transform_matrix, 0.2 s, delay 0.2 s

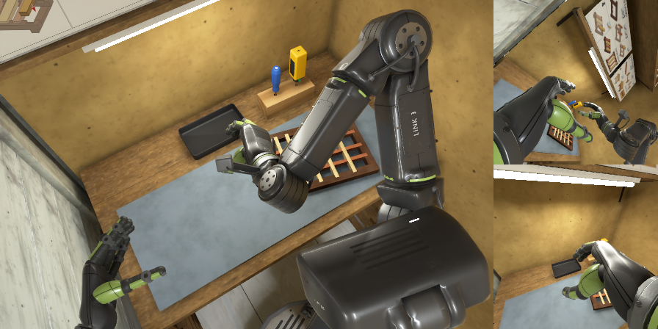R 418 -161 402, 62 11 -78, 43 -88 22, 67, tips 15 6 125, 23 88 125, 6 88 125, -10 40 66, -21 39 59. L 387 108 479, -20 -97 9, -97 21 10, 96, tips 15 12 123, 21 -106 124, 4 -106 125, -13 -107 122, -28 -104 102. Base. Camera 95 140 1078, 35 -37 -86, -80 -60 -6
right matrix: 0.656 0.430 0.621 0.418 0.468 -0.876 0.113 -0.161 0.592 0.216 -0.776 0.402; gripper: 0.067; thumb: 0.015 0.006 0.125; index: 0.023 0.088 0.125; middle: 0.006 0.088 0.125; ring: -0.010 0.040 0.066; little: -0.021 0.039 0.059
left matrix: 0.113 -0.972 -0.205 0.387 0.063 0.213 -0.975 0.108 0.992 0.097 0.086 0.479; gripper: 0.096; thumb: 0.015 0.012 0.123; index: 0.021 -0.106 0.124; middle: 0.004 -0.106 0.125; ring: -0.013 -0.107 0.122; little: -0.028 -0.104 0.102
base: 0.000 0.000 0.000

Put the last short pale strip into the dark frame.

right matrix: 0.561 0.525 0.640 0.429 0.541 -0.818 0.197 -0.124 0.627 0.236 -0.743 0.431; index: 0.023 0.088 0.126
left matrix: 0.112 -0.972 -0.205 0.387 0.062 0.212 -0.975 0.108 0.992 0.096 0.084 0.479
